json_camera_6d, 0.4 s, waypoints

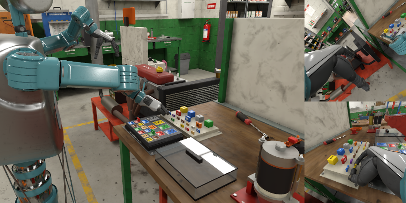R 68 56 1109, 64 51 57, 49 30 -82, 6, tips 18 32 106, 18 61 108, 7 44 63. L -236 -238 1171, 2 93 36, -87 19 -45, 96, tips 15 12 123, 21 -106 124, 4 -106 125. Base. Camera 480, -2 -93 -36
{"right": {"position": [0.068, 0.056, 1.109], "rotation": [0.591, -0.804, 0.058, 0.492, 0.303, -0.816], "gripper": 0.006, "thumb": [0.018, 0.032, 0.106], "index": [0.018, 0.061, 0.108], "middle": [0.007, 0.044, 0.063]}, "left": {"position": [-0.236, -0.238, 1.171], "rotation": [0.492, 0.303, -0.816, -0.870, 0.188, -0.455], "gripper": 0.096, "thumb": [0.015, 0.012, 0.123], "index": [0.021, -0.106, 0.124], "middle": [0.004, -0.106, 0.125]}, "base": [0.000, 0.000, 0.000]}

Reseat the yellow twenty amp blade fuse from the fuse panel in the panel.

{"right": {"position": [0.068, 0.062, 1.111], "rotation": [0.592, -0.803, 0.064, 0.494, 0.299, -0.816], "gripper": 0.000, "thumb": [0.017, 0.035, 0.104], "index": [0.019, 0.055, 0.105], "middle": [0.007, 0.044, 0.063]}, "left": {"position": [-0.236, -0.237, 1.171], "rotation": [0.492, 0.303, -0.816, -0.870, 0.188, -0.455], "gripper": 0.096, "thumb": [0.015, 0.012, 0.123], "index": [0.021, -0.106, 0.124], "middle": [0.004, -0.106, 0.125]}, "base": [0.000, 0.000, 0.000]}
